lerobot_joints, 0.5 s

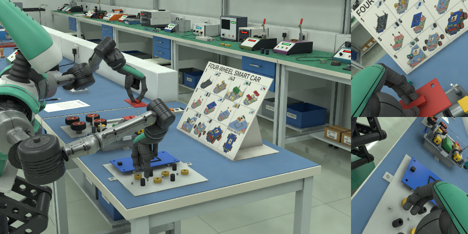R joints 92 72 -65 101 123 -90 -72, 472 -265 49, 0 0 -100, -25 97 0, 37, tips 15 21 125, 24 73 125, 6 73 125, -10 40 66, -22 39 59. L joints 101 52 -55 126 64 -113 75, 498 176 158, 0 1 -100, -96 -28 0, 7, tips 15 -36 124, 23 -58 125, 7 -58 125, -10 -43 56, -22 -41 51. Torso joints 113. Base. Camera 335 -1601 583, 17 95 -27, 98 -17 -1
{"right_j1.pos": 91.7, "right_j2.pos": 71.5, "right_j3.pos": -64.6, "right_j4.pos": 101.5, "right_j5.pos": 122.6, "right_j6.pos": -90.3, "right_j7.pos": -72.5, "right_grip.pos": 38, "right_thumb_x.pos": 14.9, "right_thumb_y.pos": 20.8, "right_thumb_z.pos": 124.8, "right_index_x.pos": 23.6, "right_index_y.pos": 72.6, "right_index_z.pos": 125.2, "right_middle_x.pos": 6.0, "right_middle_y.pos": 72.9, "right_middle_z.pos": 125.2, "right_ring_x.pos": -10.2, "right_ring_y.pos": 39.9, "right_ring_z.pos": 66.0, "right_little_x.pos": -21.7, "right_little_y.pos": 39.3, "right_little_z.pos": 59.1, "left_j1.pos": 101.4, "left_j2.pos": 51.7, "left_j3.pos": -54.7, "left_j4.pos": 126.2, "left_j5.pos": 64.4, "left_j6.pos": -113.0, "left_j7.pos": 75.4, "left_grip.pos": 8, "left_thumb_x.pos": 14.9, "left_thumb_y.pos": -35.8, "left_thumb_z.pos": 124.0, "left_index_x.pos": 23.2, "left_index_y.pos": -57.7, "left_index_z.pos": 125.5, "left_middle_x.pos": 6.6, "left_middle_y.pos": -58.3, "left_middle_z.pos": 124.8, "left_ring_x.pos": -10.3, "left_ring_y.pos": -42.8, "left_ring_z.pos": 55.6, "left_little_x.pos": -21.9, "left_little_y.pos": -41.5, "left_little_z.pos": 51.0, "t1.pos": 112.7, "forward.pos": 0.0, "left.pos": 0.0, "turn_left.pos": 0.0}

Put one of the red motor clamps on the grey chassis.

{"right_j1.pos": 91.6, "right_j2.pos": 71.6, "right_j3.pos": -64.6, "right_j4.pos": 101.5, "right_j5.pos": 122.6, "right_j6.pos": -90.3, "right_j7.pos": -72.6, "right_grip.pos": 38, "right_thumb_x.pos": 14.7, "right_thumb_y.pos": 21.0, "right_thumb_z.pos": 124.8, "right_index_x.pos": 23.6, "right_index_y.pos": 72.7, "right_index_z.pos": 125.2, "right_middle_x.pos": 6.0, "right_middle_y.pos": 73.1, "right_middle_z.pos": 125.2, "right_ring_x.pos": -10.3, "right_ring_y.pos": 39.9, "right_ring_z.pos": 65.6, "right_little_x.pos": -21.5, "right_little_y.pos": 39.3, "right_little_z.pos": 59.1, "left_j1.pos": 108.0, "left_j2.pos": 50.8, "left_j3.pos": -67.3, "left_j4.pos": 126.0, "left_j5.pos": 64.7, "left_j6.pos": -106.6, "left_j7.pos": 81.6, "left_grip.pos": 0, "left_thumb_x.pos": 16.1, "left_thumb_y.pos": -49.3, "left_thumb_z.pos": 119.6, "left_index_x.pos": 21.9, "left_index_y.pos": -50.1, "left_index_z.pos": 122.9, "left_middle_x.pos": 6.1, "left_middle_y.pos": -52.6, "left_middle_z.pos": 122.5, "left_ring_x.pos": -10.6, "left_ring_y.pos": -43.4, "left_ring_z.pos": 55.3, "left_little_x.pos": -21.5, "left_little_y.pos": -41.5, "left_little_z.pos": 50.9, "t1.pos": 112.5, "forward.pos": 0.0, "left.pos": 0.1, "turn_left.pos": 0.0}
